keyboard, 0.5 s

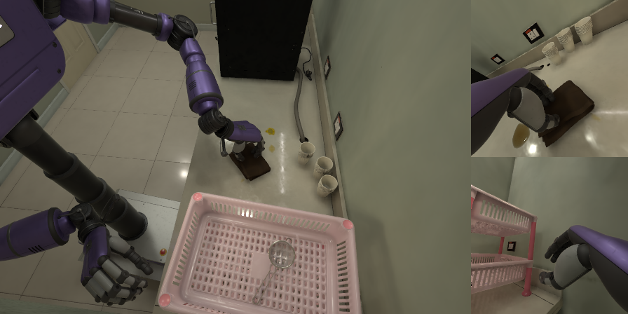R -324 868 101, 80 45 -40, 8 -74 -66, 50, tips 26 44 218, 37 120 220, 7 120 219, -22 121 213, -48 125 191. L 55 991 678, 4 100 0, -92 4 -39, 46, tips 26 -45 218, 41 -118 219, 11 -118 220, -17 -70 116, -37 -68 104. Camera 1031, -1 83 56, 100 1 0

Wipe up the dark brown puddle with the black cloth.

L> a5 r1 w19 q2 x1 thumb 0 -2 0 index 1 -1 0 middle 1 -1 -1
